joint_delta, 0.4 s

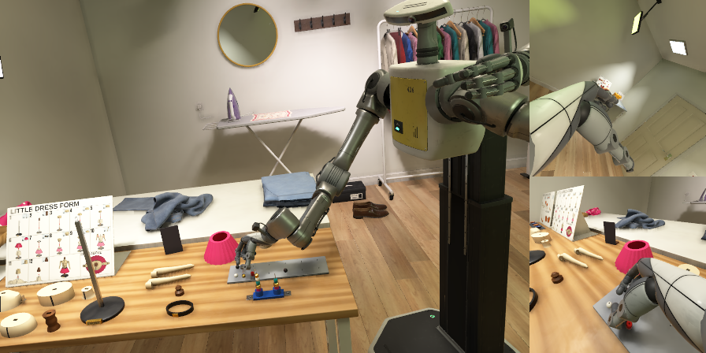R joints 37 1 -51 60 -20 -83 145, 723 -44 784, 55 16 -82, 27 -96 0, 8, tips 17 33 122, 18 68 124, 7 47 80, -10 43 71. L joints -35 56 92 140 -114 68 -69, 329 530 1380, 97 -19 -11, -20 -98 -9, 104, tips 9 10 133, 25 -112 135, 6 -113 135, -11 -113 131. Torso joints 783. Base. Camera 800 1211 1481, -15 -94 -30, -97 20 -13

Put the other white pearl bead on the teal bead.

R503498500487497505508499t500501500i500499500m500500500r500500500 B500500500
